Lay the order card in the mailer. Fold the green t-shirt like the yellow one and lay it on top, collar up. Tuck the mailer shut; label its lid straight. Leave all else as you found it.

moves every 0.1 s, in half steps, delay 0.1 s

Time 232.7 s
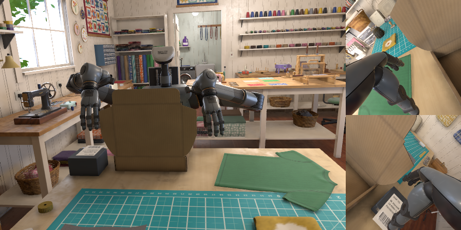C514 R414567513500600500512500401096t517487622i529606624m506607625r482607621e363540612 L531581519501600501487500599096t517513622i529394623m506393625r482393621e597569591

hold
R497500508500498500500
R489500521497494500500
R481498536496488498500
R477498549496484498500
R477498549495480497500
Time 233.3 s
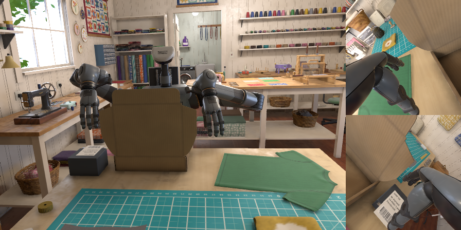C514 R411567518500600498519498402096t517487622i529606623m506607625r482607621e366533621 L531581519501600501487499599096t517513622i529394623m506393625r482393621e597569591

R482500540495474497500
R489502530495472497500
R494502527495472497500
R495500525495472497500
R495498525496472498500
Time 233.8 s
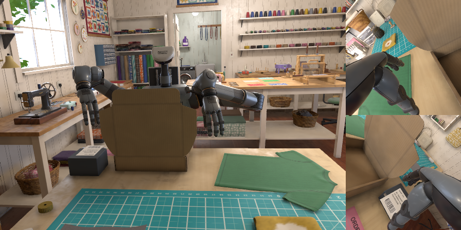C514 R408568527504600492542491410096t517487622i529606623m506607625r482607621e370531637 L531581519501600501488499599096t517513622i529394623m506393625r482393621e597569591

R494500524496472498500
R494500521496474498500
R495500518496480498500
R498500513497486497500
R499500508499492498500e493514501
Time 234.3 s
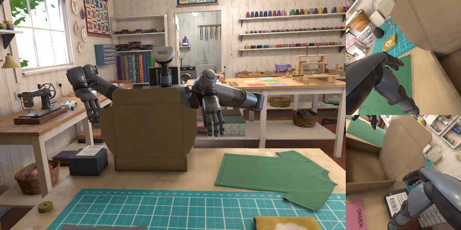C514 R407568533508599489561486422096t517487622i529606623m506607625r482607621e369535642 L531581519501600501487499599096t517513622i529394623m506393625r482393621e597569591

R501500504500496500500
hold
hold
hold
hold
R504502499501498502500
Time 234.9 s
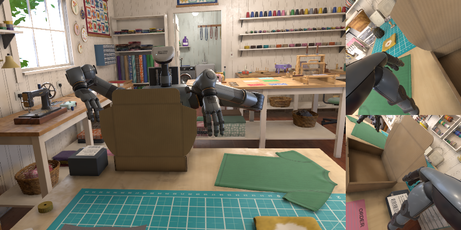C514 R407568534509599489563486423096t517487622i529606623m506607625r482607621e368536642 L531581519501600501487499599096t517513622i529394623m506393625r482393621e597569591

R511506498504492505500
R519510497504488507500e499490477
R529514496506484510500e499486472
R537518497508480512500e495488461
R543520497508476512500e493492453
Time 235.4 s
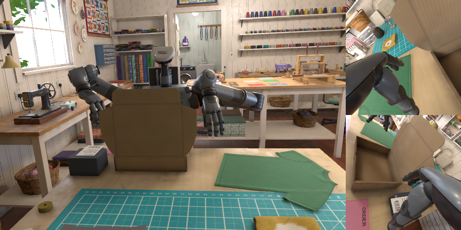C514 R412570533503600494571493430096t517487622i529606623m506607625r482607621e367535637 L531581519501600501487500599096t517513622i529394623m506393625r482393621e597569591

R548524498509472511500e492494446
R554530501511466509500e491500438
R558532505509464508500e492510436
R559532510510462505500e490520434
R559530512508460501500e487530434
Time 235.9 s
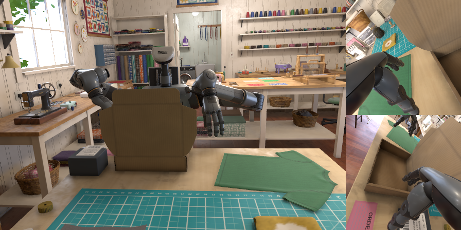C514 R425578534494600502588506454096t517487622i529606623m506607625r482607621e365535622 L531581519501600501487500599096t517513622i529394623m506393625r482393621e597569591

R553528515507462496500e486540435
R547524517508462491500e485550441
R540520518507464486500e486566448
R527516519504470483500e484578464
R512510516501474480500e485584476
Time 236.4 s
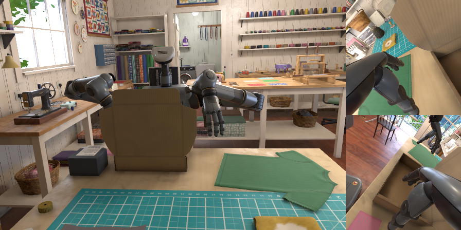C514 R439585539499600508599502488096t517487622i529606623m506607625r482607621e362547605 L531581519501600501487499599096t517513622i529394623m506393625r482393621e597569591

R498506515500478476500e487588488
R482504513499484474500e487592506
R467504511499490474500e487592519
R453504510497498476500e494590529
R440506510496502477500e496578544
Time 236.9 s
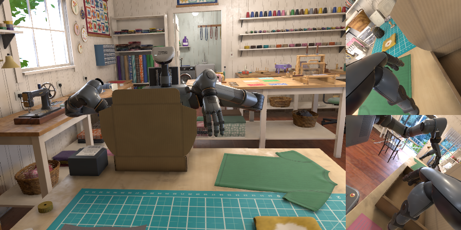C514 R435586542521598508598479503096t517487622i529606623m506607625r482607621e358571604 L531581519500600501487499599096t517513622i529394623m506393625r482393621e597569591

R430510514496506480500e499572554
R422512518495510483500e503562558
R421516522495514486500e506554564
R422516523496514490500e507542563
R425516526498514491500e509532562
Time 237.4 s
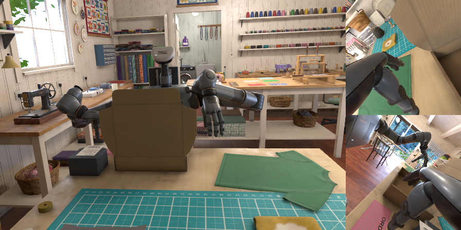C514 R418589545537593501593463497096t517487622i529606623m506607625r482607621e358591620 L531581519500600501487499599096t517513622i529394623m506393625r482393621e597569591

R432514528499514496500e509522556
R441512527499514498500e509518550
R452510524499512498500e510516539
R465508520500508500500e506506532
R476506513500506500500
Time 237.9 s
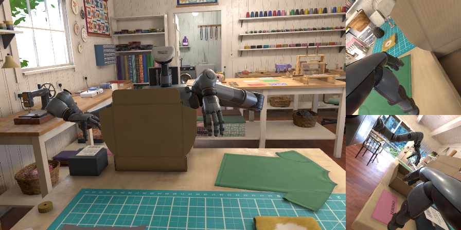C514 R399593553542591493589458485096t517487622i529606623m506607625r482607621e361598634 L531581519501600501487499599096t517513622i529394623m506393625r482393621e597569591

R490502506
R497500503
R500500500
hold
hold
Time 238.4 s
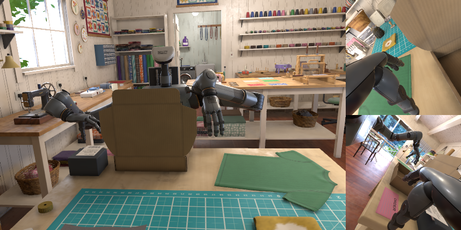C514 R397593554542591492589458483096t517487622i529606623m506607625r482607621e362598637 L531581519501600501487499599096t517513622i529394623m506393625r482393621e597569591

R503512500
R503526500
R504538502
R504546502
R506552500e509512516
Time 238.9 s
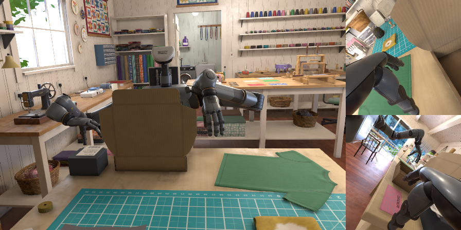C514 R398600554542591492589458483096t517487622i529606623m506607625r482607621e363600639 L531581519501600501487499599096t517513622i529394623m506393625r482393621e597569591

R506552500
R504548502
R503544500
R503534500
R501524502
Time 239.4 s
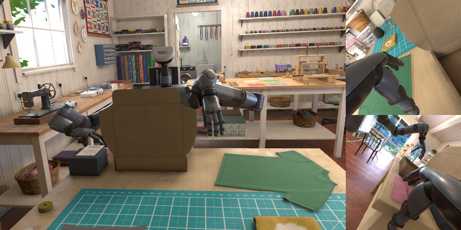C514 R399613554542591492589458483096t517487622i529606623m506607625r482607621e365604642 L531581519501600501487500599096t517513622i529394623m506393625r482393621e597569591

R501512502
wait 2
R500500500
R500502500
R500504500
R500506500
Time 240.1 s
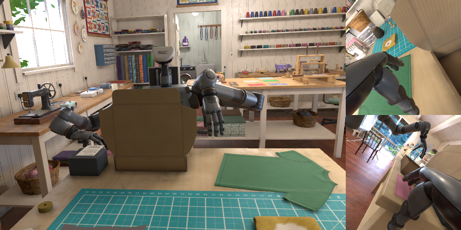C514 R399615554541591492589458483096t517487622i529606623m506607625r482607621e366605643 L531581519501600501487500599096t517513622i529394623m506393625r482393621e597569591

R500508500
R500506500
R500506500
R500506500
R500506500
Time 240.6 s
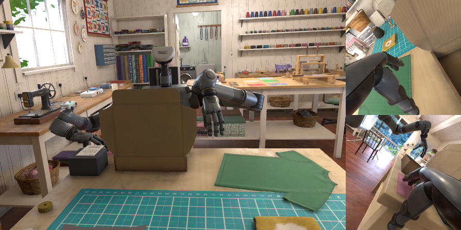C514 R399617554541591492589458483096t517487622i529606623m506607625r482607621e366605643 L531581519501600501487500599096t517513622i529394623m506393625r482393621e597569591

R500506500
R500506500
R500506500
R501506502
R501506502
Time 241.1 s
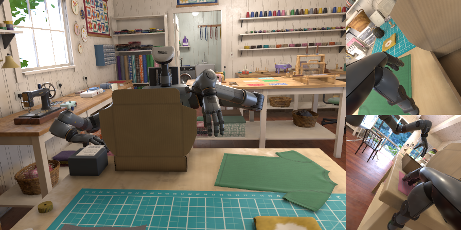C514 R399619554542591492589458483096t517487622i529606623m506608624r482607621e367606643 L531581519501600501487500599096t517513622i529394623m506393625r482393621e597569591

R500498500
hold
hold
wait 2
Rm500499500
hold
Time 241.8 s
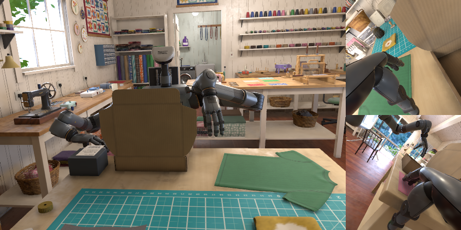C514 R399619554542591492589458483096t517487622i529606623m506607624r482607621e367606643 L531581519501600501487500599096t517513622i529394623m506393625r482393621e597569591

R500502500
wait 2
R498502501
R491502502m500498501
R486502502m500498501
R483502502
R483502502
